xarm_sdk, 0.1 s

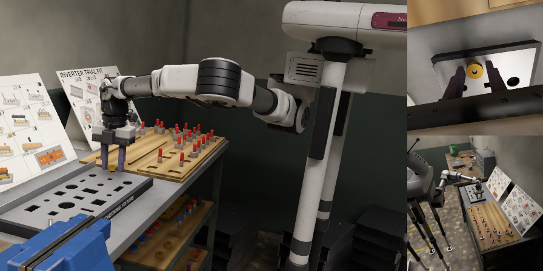R 656 247 905, 0 0 -100, -97 -24 0, 38. Camera -30 1107 1294, 42 -87 -25, -89 -45 9
arm.set_servo_cartesian([655.9, 247.4, 904.9, 179.8, -0.1, -76.0])
arm.set_gripper_position(297)

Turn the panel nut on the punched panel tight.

arm.set_servo_cartesian([655.9, 247.4, 904.9, 179.8, -0.1, -50.0])
